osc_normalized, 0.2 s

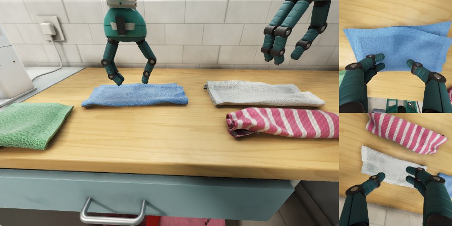R 514 -243 1004, 6 0 -100, -33 94 -2, 45, tips 0 -31 145, 12 31 147, -12 31 147. L 562 97 935, 0 2 -100, 2 -100 -2, 47, tips 0 33 145, 12 -32 146, -12 -31 146. Base. Head 0 33. Camera 197 0 1063, 84 0 -54, 0 -100 0

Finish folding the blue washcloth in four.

[0.000, 0.000, 0.000, 0.000, 0.000, 0.000, 0.29, 0.000, 0.000, 0.000, 0.000, 0.000, 0.000, 0.000, 0.000, 0.000, 0.009, 0.005, -0.080, 0.001, 0.003, 0.062, 0.24, 0.000, 0.000, 0.000, 0.000, 0.000, 0.000, 0.000, 0.000, 0.000, 0.000, 0.000, 0.000, 0.000, 0.000]
